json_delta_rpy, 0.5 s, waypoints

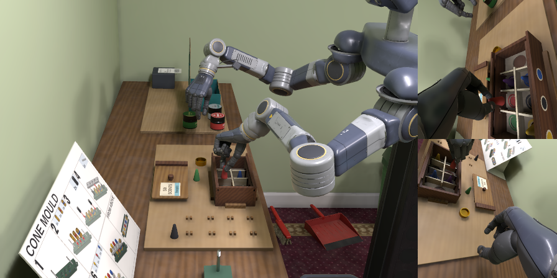R 541 -290 147, 0 1 -100, 50 87 0, 15, tips 15 25 125, 15 68 126, 6 44 74, -10 40 66, -22 39 59. L 478 8 102, 30 18 -94, -54 84 -1, 0, tips 15 -36 124, 16 -56 126, 6 -44 67, -10 -42 59, -22 -40 54. Base. Camera 602 1225 755, -5 -91 -42, -100 4 4

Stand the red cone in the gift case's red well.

{"right": {"position": {"x": 0.0, "y": 0.2, "z": 0.1}, "thumb": {"thumb_x": 0.1, "thumb_y": -0.2, "thumb_z": 0.0}, "index": {"index_x": -0.2, "index_y": 0.4, "index_z": 0.0}, "middle": {"middle_x": -0.1, "middle_y": -0.1, "middle_z": 0.0}, "ring": {"ring_x": -0.1, "ring_y": 0.3, "ring_z": -0.9}, "little": {"little_x": 0.5, "little_y": 0.2, "little_z": 0.2}}, "left": {"position": {"x": -2.0, "y": -0.3, "z": -42.0}, "rotation": {"roll": -0.3, "pitch": 0.0, "yaw": -0.2}, "thumb": {"thumb_x": 1.0, "thumb_y": -6.0, "thumb_z": -1.8}, "index": {"index_x": 1.0, "index_y": 6.8, "index_z": -2.1}, "middle": {"middle_x": -0.1, "middle_y": 0.1, "middle_z": -0.3}, "ring": {"ring_x": -0.4, "ring_y": -0.4, "ring_z": -0.5}, "little": {"little_x": 0.3, "little_y": 0.1, "little_z": 0.0}}, "base": {"forward": 0.0, "left": -0.1, "turn_left": 0.0}}
